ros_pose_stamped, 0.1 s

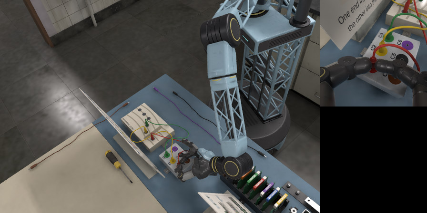R 678 519 69, 60 -59 -55, -72 -69 -3, 4, tips 0 -15 159, 30 99 175, 0 12 160, -30 99 175. Base. Camera 817 1086 1157, -12 -63 -77, -93 34 -13
pose: {position: {x: 0.6781, y: 0.5189, z: 0.0688}, orientation: {x: 0.806, y: -0.351, z: 0.444, w: 0.172}}
gripper: {position: 0.0038}
thumb: {thumb_x: 0.0000, thumb_y: -0.0151, thumb_z: 0.1588}
index: {index_x: 0.0303, index_y: 0.0994, index_z: 0.1750}
middle: {middle_x: 0.0000, middle_y: 0.0119, middle_z: 0.1602}
ring: {ring_x: -0.0303, ring_y: 0.0994, ring_z: 0.1749}
base: {forward: 0.0000, left: 0.0000, turn_left: 0.000}

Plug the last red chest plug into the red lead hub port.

pose: {position: {x: 0.6788, y: 0.5183, z: 0.0654}, orientation: {x: 0.807, y: -0.350, z: 0.444, w: 0.172}}
gripper: {position: 0.0000}
thumb: {thumb_x: 0.0000, thumb_y: -0.0011, thumb_z: 0.1495}
index: {index_x: 0.0303, index_y: 0.0993, index_z: 0.1750}
middle: {middle_x: 0.0000, middle_y: -0.0090, middle_z: 0.1472}
ring: {ring_x: -0.0303, ring_y: 0.0992, ring_z: 0.1751}
